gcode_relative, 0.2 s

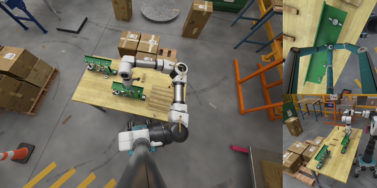R 421 42 209, 0 0 -100, -85 53 0, 13, tips 0 -17 198, 19 8 200, -1 1 193. Base. Camera 45 -12 1041, 36 -5 -93, -13 -99 0

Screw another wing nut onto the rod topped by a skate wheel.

G91 G1 X0.4 Y0.8 Z-0.1 A0.0 B0.0 C0.0 S22.6
M100 (thumb) 0.0 -1.4 0.6
M100 (index) -1.2 0.8 0.0
M100 (middle) -7.8 4.5 3.3
